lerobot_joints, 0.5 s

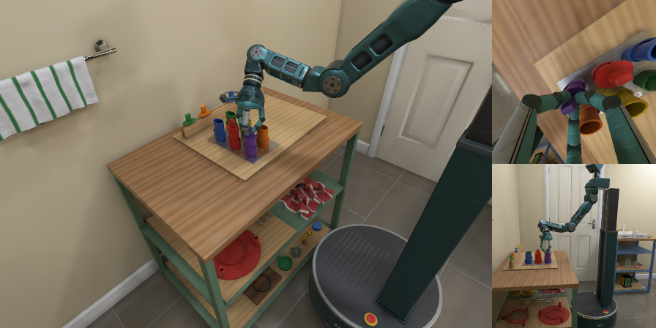R joints -15 32 72 52 -107 88, 498 224 119, -1 19 -98, 50 -85 -17, 9, tips 0 -15 151, 9 5 149, -11 6 150. Torso joints 718. Base. Camera -109 806 679, 56 -52 -65, -71 -70 -6
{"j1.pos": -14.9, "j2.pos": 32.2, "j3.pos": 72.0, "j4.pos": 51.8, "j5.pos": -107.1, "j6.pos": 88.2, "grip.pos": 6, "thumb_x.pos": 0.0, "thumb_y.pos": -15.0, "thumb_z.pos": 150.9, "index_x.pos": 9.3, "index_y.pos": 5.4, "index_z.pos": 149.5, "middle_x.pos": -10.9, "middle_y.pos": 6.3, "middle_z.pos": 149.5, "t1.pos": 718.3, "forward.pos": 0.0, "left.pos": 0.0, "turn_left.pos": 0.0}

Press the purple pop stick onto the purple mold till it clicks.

{"j1.pos": -15.0, "j2.pos": 32.4, "j3.pos": 69.1, "j4.pos": 51.1, "j5.pos": -105.6, "j6.pos": 86.6, "grip.pos": 0, "thumb_x.pos": 0.0, "thumb_y.pos": -7.4, "thumb_z.pos": 147.7, "index_x.pos": 2.3, "index_y.pos": 1.4, "index_z.pos": 145.4, "middle_x.pos": -1.9, "middle_y.pos": -0.1, "middle_z.pos": 144.7, "t1.pos": 717.1, "forward.pos": 0.2, "left.pos": 0.0, "turn_left.pos": 0.0}
